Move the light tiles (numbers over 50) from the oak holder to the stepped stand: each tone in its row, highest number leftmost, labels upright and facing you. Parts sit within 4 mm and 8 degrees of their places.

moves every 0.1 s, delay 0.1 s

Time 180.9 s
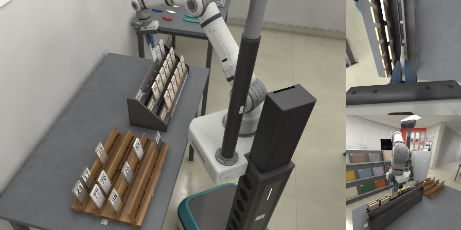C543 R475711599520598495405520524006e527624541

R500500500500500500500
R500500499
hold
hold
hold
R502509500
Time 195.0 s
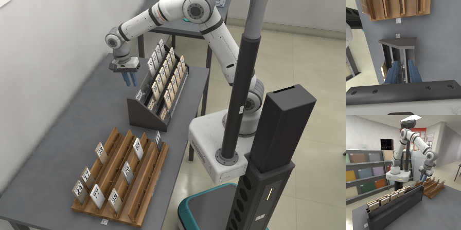C543 R457717526520598495405521523022e523613508

R488508443
R487509444
R487509444
R487510444
R487509443
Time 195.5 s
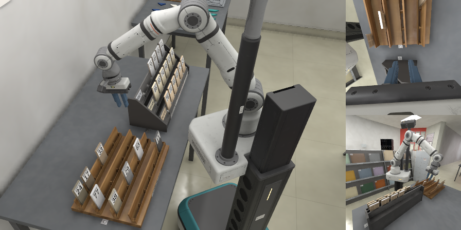C543 R450721496520598495405521523022e518615497

R487509443
R488509444
R487508444
R487506443
R487506443
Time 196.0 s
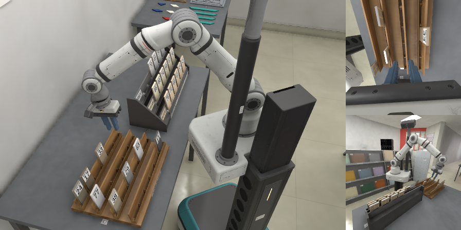C543 R443726467520598495405521523022e511621484

R487506443
R487507443
R487508443
R487510444
R488511445
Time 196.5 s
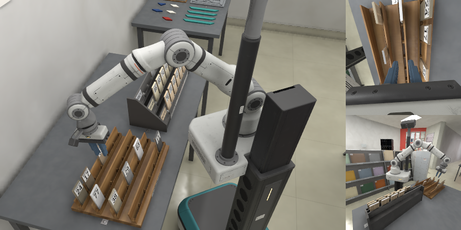C543 R436730435520598495405521523022e503633466

R489514446
R490517449
R494519461
R498519475
R500512489
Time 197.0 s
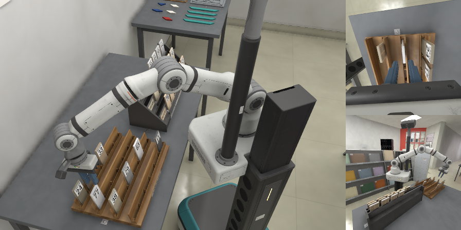C543 R432738413521598496405521523022e498646455

hold
hold
hold
hold
R501509499
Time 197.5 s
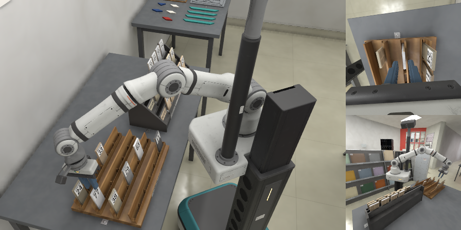C543 R432740412520598495405521523022e497649454

R503518499
R505523499
R504521499
R503515499
R502509500500500500478
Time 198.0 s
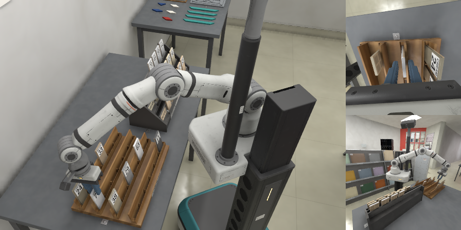C543 R434749411520598495405521523022e496651452

R501504500
hold
R500501500
hold
hold
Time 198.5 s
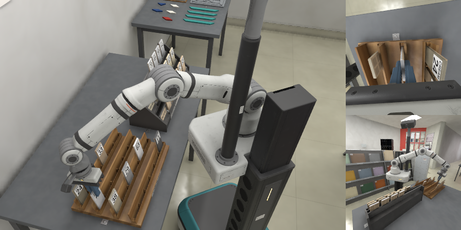C543 R434750411520598495405521523007e496652452

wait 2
R498489501
R496477501
R494462503
R495455506
R497455516
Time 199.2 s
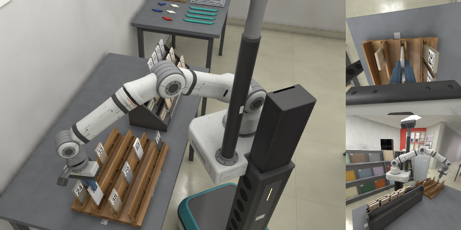C543 R432740412520598495405521523006e497649453

R500460527
R504467539
R508473547
R511480552
R512485554
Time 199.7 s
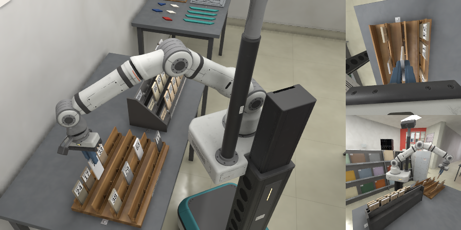C543 R434722429520598495405521523006e503635463

R512489554
R512490555
R512491555
R513491555
R513491554
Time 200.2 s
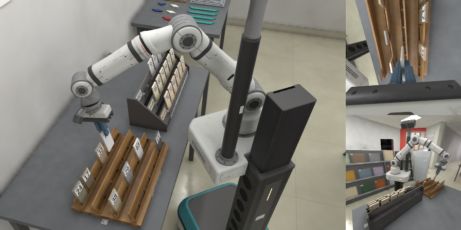C543 R440717458520598495405521523006e511623477

R512491554
R512491555
R513492555
R513492555
R513492554
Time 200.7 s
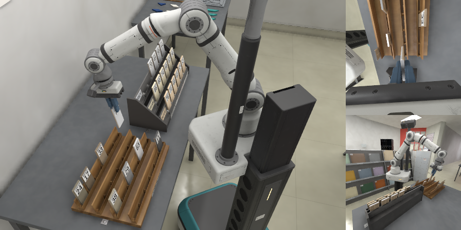C543 R447713486520598495405521523006e518615490

R513492555
R512492555
R513493555
R513494554
R513494555
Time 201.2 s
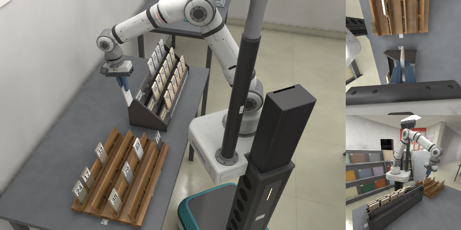C543 R453709514520598494405521523006e524612501

R513495555
R513495555
R513496555
R514498555
R514499554
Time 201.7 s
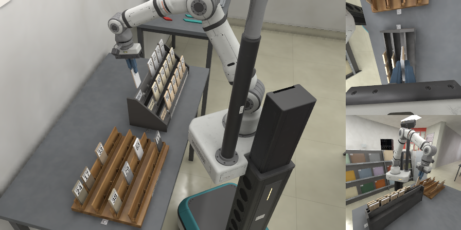C543 R461707545520598494405521523006e527612514

R514502553
R514505549
R512511537
R509513524
R505509510
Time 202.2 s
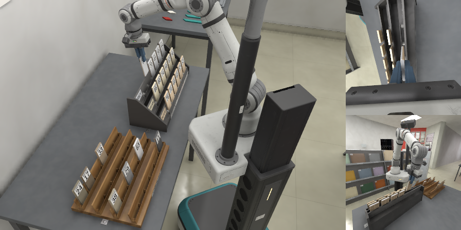C543 R467710567520598494405521523006e527615524

hold
hold
hold
hold
R500500500
R501505500
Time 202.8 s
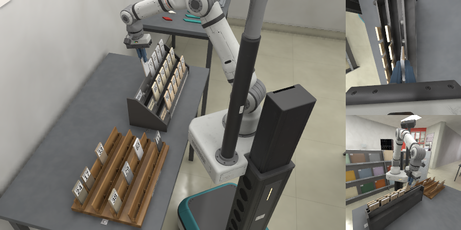C543 R468711568520598495405521523006e527616525

R502514500
R504523500
R505528499
R505527499
R504522499
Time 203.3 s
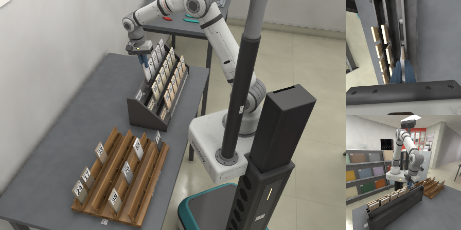C543 R469721568520598495405521523006e526617526

R502515499
R502510499
R501506500
hold
hold
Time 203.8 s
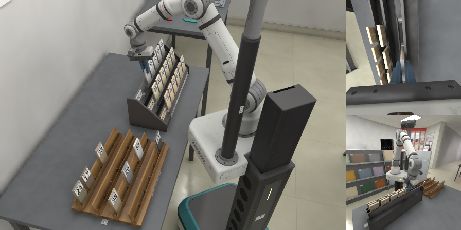C543 R470727567520598495405521523006e524619528

R500500500500500500516
hold
R499498500
R499494500
R497486501
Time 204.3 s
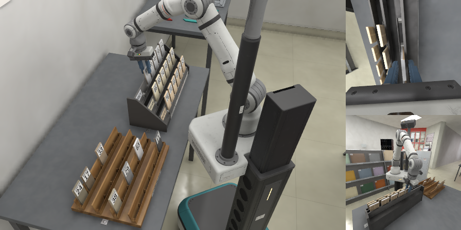C543 R470727567520598495405521523022e524619528

R496479499
R494476491
R494477481
R493483465
R494490453
